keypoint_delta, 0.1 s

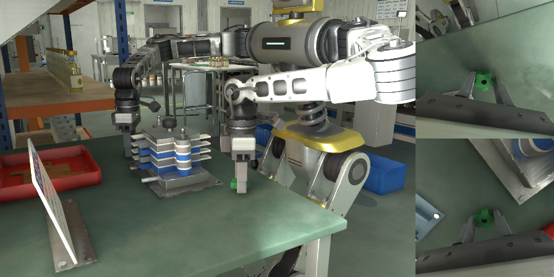R -230 309 980, 0 100 0, -2 0 -100, 40. L 70 310 727, 0 100 0, 0 0 -100, 40. Base. Camera 328, 0 27 96, 100 1 0

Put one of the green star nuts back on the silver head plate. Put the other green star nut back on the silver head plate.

R500496500500500488500500510 L500496500500500511500500489 B500500500
